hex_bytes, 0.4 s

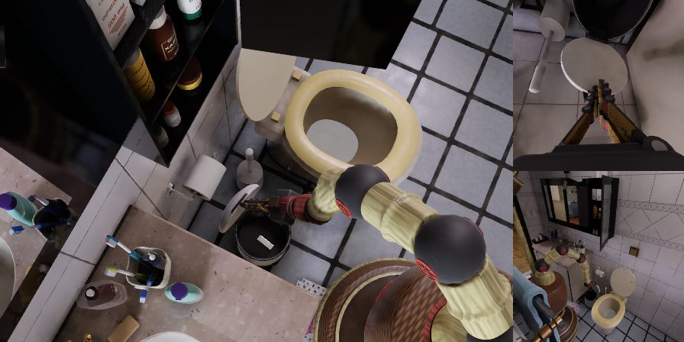R -14 1725 355, -68 71 18, -26 0 -97, 0. Camera 2135, 0 97 26, 100 0 0

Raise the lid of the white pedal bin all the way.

7617A288A800800800FE3
